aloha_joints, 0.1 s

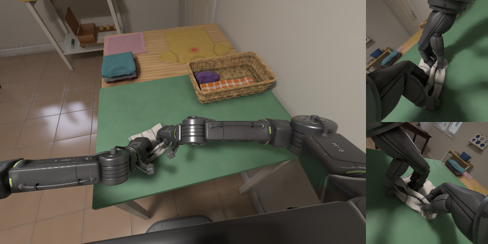R joints 52 34 -85 116 30 -57 57, 411 20 817, -9 15 -98, 81 58 2, 0, tips 13 40 104, 18 54 106, 3 52 106, -10 47 102, -23 48 91. L joints 57 48 -99 131 7 -68 92, 391 77 815, 6 -16 -99, -98 20 -10, 33, tips 13 -4 105, 18 -49 106, 4 -50 106, -11 -47 103, -23 -54 92. Torso joints 713. Base. Head -8 55. Camera 124 -10 1373, 57 -8 -82, -14 -99 0
[0.990, 0.841, -1.736, 2.292, 0.121, -1.181, 1.602, 0.41, 0.013, -0.004, 0.105, 0.018, -0.049, 0.106, 0.004, -0.050, 0.106, -0.011, -0.047, 0.103, -0.023, -0.054, 0.092, 0.916, 0.593, -1.488, 2.030, 0.532, -0.991, 0.988, 0.00, 0.013, 0.040, 0.104, 0.018, 0.054, 0.106, 0.003, 0.052, 0.106, -0.010, 0.047, 0.102, -0.023, 0.048, 0.091, 0.713, 0.000, 0.000, 0.000, -0.139, 0.958]

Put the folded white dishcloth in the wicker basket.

[0.990, 0.839, -1.734, 2.281, 0.123, -1.173, 1.601, 0.33, 0.012, -0.005, 0.105, 0.018, -0.042, 0.105, 0.004, -0.044, 0.106, -0.011, -0.041, 0.102, -0.023, -0.048, 0.092, 0.915, 0.593, -1.488, 2.030, 0.532, -0.991, 0.988, 0.00, 0.014, 0.051, 0.100, 0.017, 0.047, 0.104, 0.004, 0.047, 0.103, -0.010, 0.046, 0.102, -0.023, 0.048, 0.091, 0.713, 0.000, 0.000, 0.000, -0.138, 0.958]
